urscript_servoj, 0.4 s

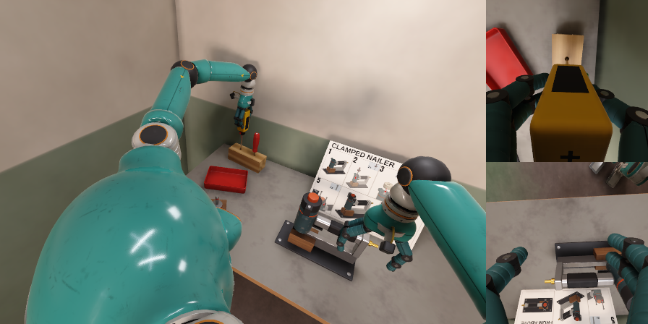R joints 104 60 -67 104 105 -98 -60, 444 -143 285, 0 0 -100, -63 78 0, 92, tips 0 -55 145, 12 54 147, -12 54 147. L joints 108 92 -110 63 -66 81 21, 457 611 223, 0 1 -100, 83 55 0, 36, tips 0 28 145, 12 -25 147, -12 -25 146. Torso joints 466. Base. Camera 29 -291 754, 35 71 -61, 92 -38 8
servoj([1.8142, 1.0537, -1.1730, 1.8224, 1.8255, -1.7036, -1.0519]) # right
rq_move(70) # right
set_thumb([0.000, -0.055, 0.145]) # right
set_index([0.012, 0.054, 0.147]) # right
set_middle([-0.012, 0.054, 0.147]) # right
servoj([1.8848, 1.6113, -1.9181, 1.0979, -1.1470, 1.4207, 0.3647]) # left
rq_move(182) # left
set_thumb([0.000, 0.028, 0.145]) # left
set_index([0.012, -0.025, 0.147]) # left
set_middle([-0.012, -0.025, 0.146]) # left
set_torso([0.466])
set_base([0.000, 0.000, 0.0000])

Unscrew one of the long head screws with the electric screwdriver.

servoj([1.8080, 1.0526, -1.1756, 1.8210, 1.8236, -1.7003, -1.0546]) # right
servoj([2.0347, 1.6530, -1.8650, 1.3111, -1.2207, 1.5469, 0.5877]) # left
rq_move(212) # left
set_thumb([0.000, 0.004, 0.137]) # left
set_index([0.012, -0.007, 0.141]) # left
set_middle([-0.012, -0.007, 0.141]) # left
set_torso([0.467])
